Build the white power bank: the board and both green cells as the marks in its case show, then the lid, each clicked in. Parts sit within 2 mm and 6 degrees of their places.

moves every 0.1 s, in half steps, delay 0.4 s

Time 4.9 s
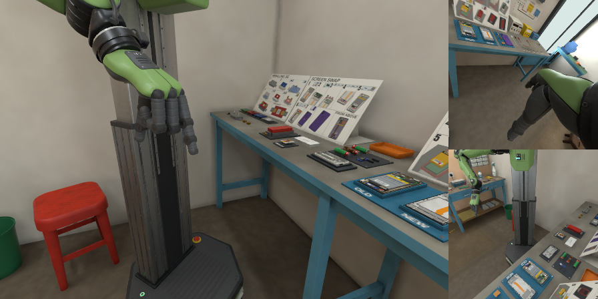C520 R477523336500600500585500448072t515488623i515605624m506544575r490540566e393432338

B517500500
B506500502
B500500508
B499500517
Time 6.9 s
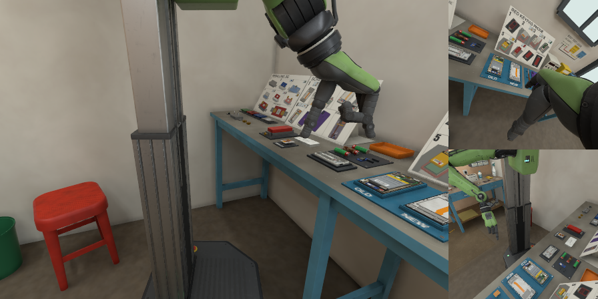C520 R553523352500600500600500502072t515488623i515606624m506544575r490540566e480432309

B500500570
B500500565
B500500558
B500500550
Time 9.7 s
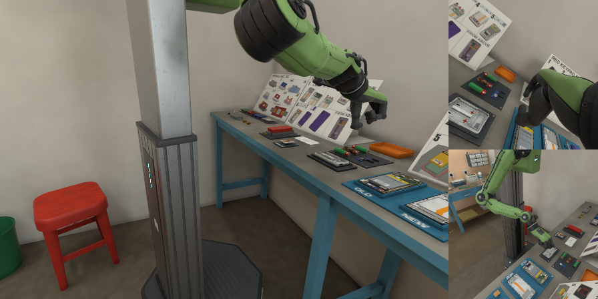C520 R603538413523597508591475533009t517529606i518564608m506544575r490540566e516479351

R537550546493498505500t501509497i501493497m500500498r500500498
R536550541492498506500t500501501i499502501m500500501r500500501
R534552534491498508500i499504502
R529552524490498509500m500500502
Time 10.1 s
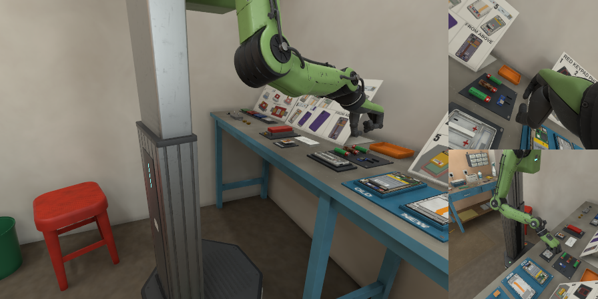C520 R611548424523597506592477531005t517532605i518560607m507544574r490540565e517491370

R523550516492498509500
R514540509494498508500t500499500
R506528505495498506500
R503514500
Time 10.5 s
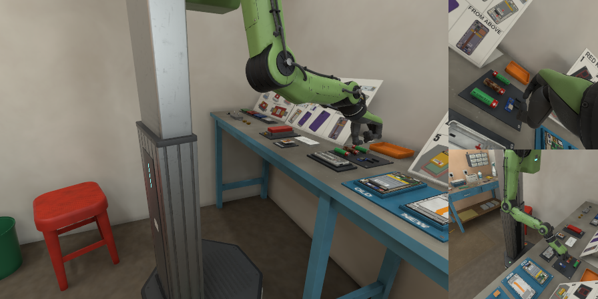C520 R618559432517598500592483534003t517534606i518561607m507543574r490540566e525496386

hold
hold
R500500500
hold
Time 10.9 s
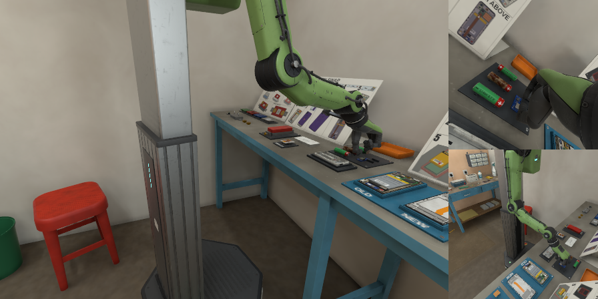C520 R621567434512599496593490536004t517533606i518561607m506543574r490540566e531497394

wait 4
R500508500
R500516497
R500518497502502501500
R501518498
R501518498
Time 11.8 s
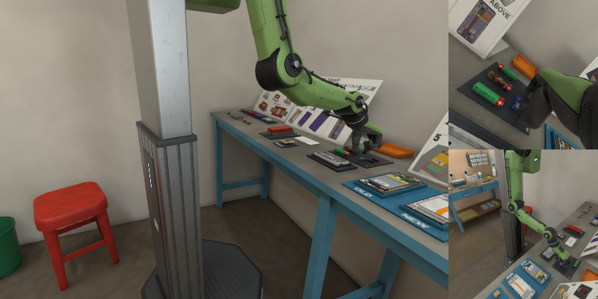C520 R621567434512599496593490536005t517533606i518561607m506543574r490540566e531497395

R501516498
R500510500
hold
hold
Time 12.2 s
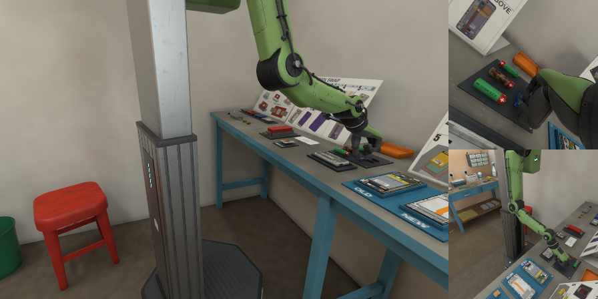C520 R621571434512599496593490535005t517533606i518561607m506543574r490540566e532496396

Ri500500501
hold
Rt500505500i500496501
Ri500495500
hold
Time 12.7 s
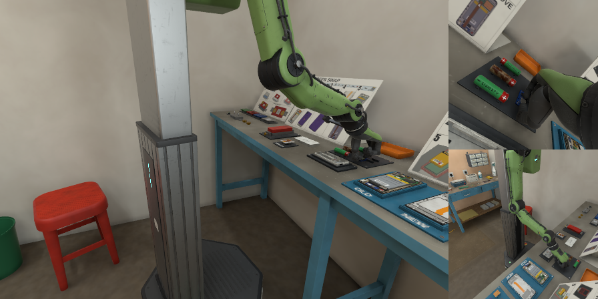C520 R621573434512599497593490535005t517533606i518561607m506543574r490540566e533496397

Rt500498499i500499499
R501502498500500500500t501502498i501496498m500500499r500500499
Rt501506496i501493496m500500497r500500497
Rt501509496i502491496
R498502499m500500497r500500497
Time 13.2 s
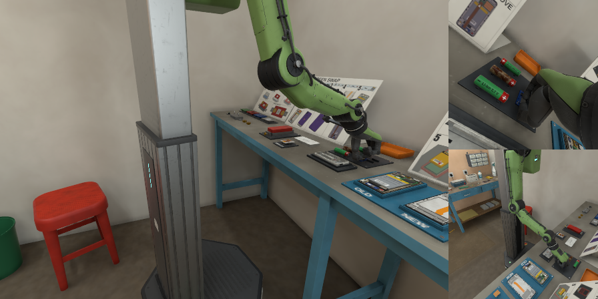C520 R621573434512599497593490535001t517535607i518559608m506543574r490540566e533496397

Rt501509495m500500497r500500497
Rt501510495i501491495m500500497
R500502500m500500497r500500497
hold
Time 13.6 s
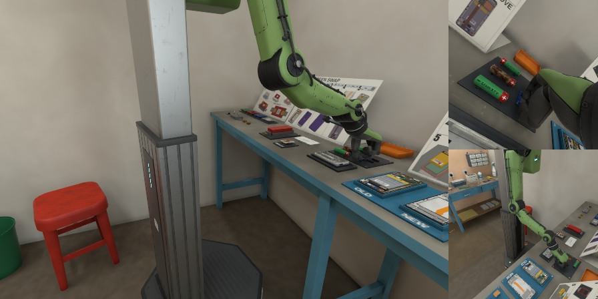C520 R621573433512599497593490535001t518534606i519558608m507543572r490540563e533496396

Rm500500497r500501497
R500498500
R500490500m500500497r500501498
R500478500498500499500
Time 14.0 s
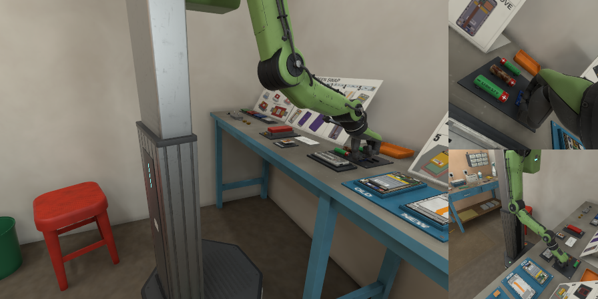C520 R621573433512599497593490535001t517534606i518558608m507544568r490540560e533496396

R502462501
R488456495497500500500m500501499r500501499
R466456485496500505500
R442466475495502509500
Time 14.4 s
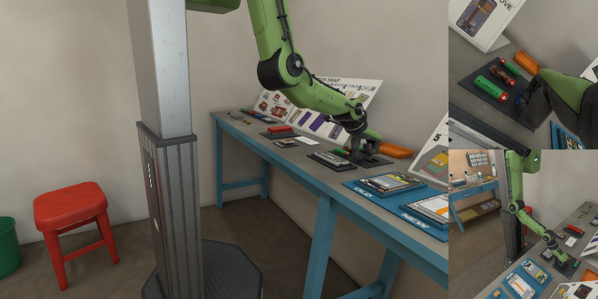C520 R621571433512599497593490535001t517534607i518558608m507544565r490541557e533496396

R425482469495504512500
R414498465496504515500
R413506464496506515500
R428514471498506512500
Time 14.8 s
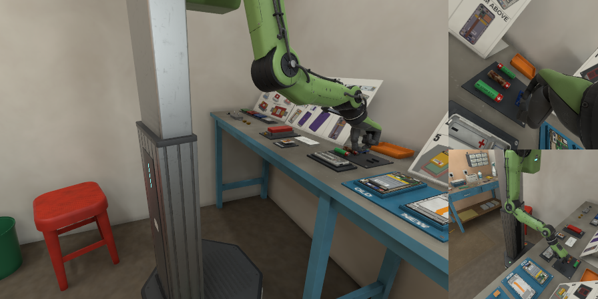C520 R616563431510599494593492535002t517534607i518558608m507544563r490542556e528497391

R453526482501504508500
R478526492501502506500
R491516498
hold
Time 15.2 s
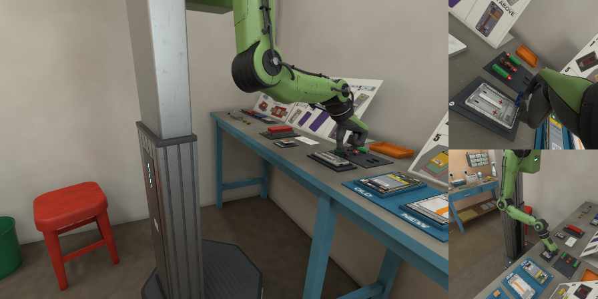C520 R599562423500600491595503532002t518534607i518558608m507545563r490542556e516496382

hold
hold
hold
hold
